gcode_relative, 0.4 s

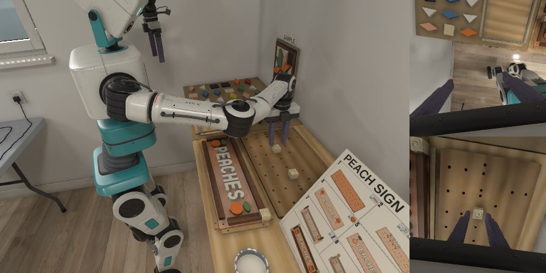R 586 -256 48, 0 0 -100, 96 -28 0, 40. L 289 341 321, 0 0 -100, 0 -100 0, 128. Base. Camera 30 -865 635, 30 77 -56, 91 -41 -8

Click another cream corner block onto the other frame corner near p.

T1 G91 G1 X0.1 Y0.0 Z-16.6
